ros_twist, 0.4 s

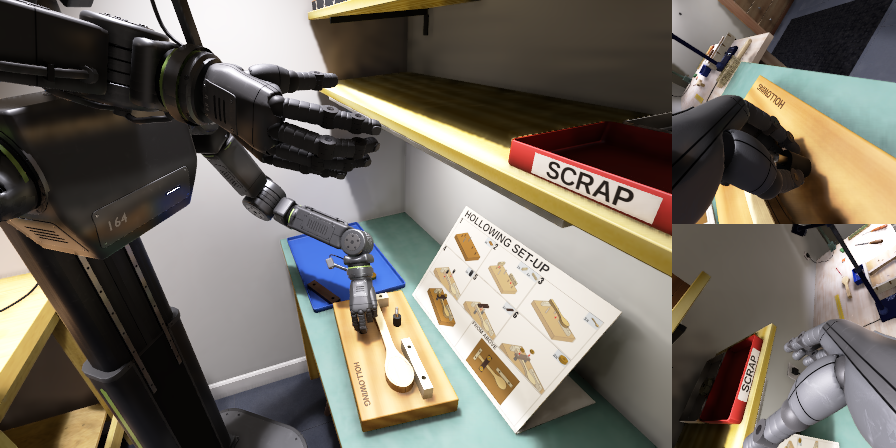R 515 -80 646, 74 65 -16, 59 -75 -30, 81, tips 13 -10 103, 18 89 104, 3 90 105, -11 90 102, -24 88 86. L 415 206 65, 11 -1 -99, -27 96 -4, 11, tips 11 -25 105, 20 -49 106, 5 -49 105, -9 -36 47, -18 -35 43. Base. Camera 619 -371 703, -34 80 -49, 93 35 -8

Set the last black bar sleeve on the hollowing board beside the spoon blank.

right_twist: {linear: {x: 0.000, y: 0.000, z: 0.000}, angular: {x: 0.00, y: 0.00, z: 0.00}}
right_gripper: {position: 0.081}
right_thumb: {thumb_x: 0.000, thumb_y: 0.000, thumb_z: 0.000}
right_index: {index_x: 0.000, index_y: 0.000, index_z: 0.000}
right_middle: {middle_x: 0.000, middle_y: 0.000, middle_z: 0.000}
right_ring: {ring_x: 0.000, ring_y: 0.000, ring_z: 0.000}
right_little: {little_x: 0.000, little_y: 0.000, little_z: 0.000}
left_twist: {linear: {x: 0.000, y: 0.002, z: -0.002}, angular: {x: 0.00, y: 0.00, z: 0.00}}
left_gripper: {position: 0.015}
left_thumb: {thumb_x: -0.005, thumb_y: 0.040, thumb_z: 0.010}
left_index: {index_x: 0.006, index_y: -0.028, index_z: 0.009}
left_middle: {middle_x: 0.000, middle_y: -0.018, middle_z: 0.006}
left_ring: {ring_x: 0.000, ring_y: 0.000, ring_z: 0.000}
left_little: {little_x: 0.000, little_y: 0.000, little_z: 0.000}
cmd_vel: {linear: {x: 0.000, y: 0.000}, angular: {z: 0.000}}
